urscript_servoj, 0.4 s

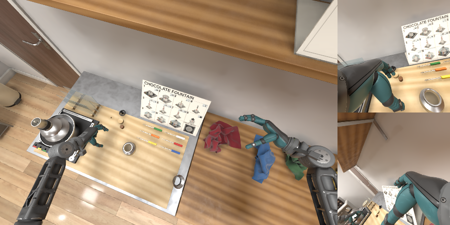R joints -38 37 27 116 117 -56 -4, 357 -309 424, -1 94 -34, 100 1 1, 96, tips 15 -12 123, 21 106 124, 4 106 125, -13 107 122. L joints -25 35 6 98 64 -42 -16, 388 374 174, -3 -31 -95, -99 10 0, 76, tips 15 -1 125, 24 -92 126, 6 -92 125, -10 -40 66. Torso joints 646. Base. Head 0 68. Camera 217 0 985, 37 0 -93, 0 -100 0
servoj([-0.6714, 0.6476, 0.4760, 2.0296, 2.0463, -0.9831, -0.0732]) # right
rq_move(0) # right
set_thumb([0.015, -0.012, 0.123]) # right
set_index([0.021, 0.106, 0.124]) # right
set_middle([0.004, 0.106, 0.125]) # right
set_ring([-0.013, 0.107, 0.122]) # right
servoj([-0.4287, 0.6142, 0.1093, 1.7055, 1.1184, -0.7340, -0.2749]) # left
rq_move(53) # left
set_thumb([0.015, -0.001, 0.125]) # left
set_index([0.024, -0.092, 0.126]) # left
set_middle([0.006, -0.092, 0.125]) # left
set_ring([-0.010, -0.040, 0.066]) # left
set_torso([0.646])
set_base([0.000, 0.000, 0.0000])
set_head([-0.0019, 1.1901])

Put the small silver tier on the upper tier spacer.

servoj([-0.3981, 0.5350, -0.0774, 1.6560, 1.0137, -0.6492, -0.3958]) # left
rq_move(52) # left
set_index([0.024, -0.093, 0.126]) # left
set_ring([-0.010, -0.040, 0.065]) # left
set_base([0.000, 0.000, -0.0006])
set_head([-0.0047, 1.1903])
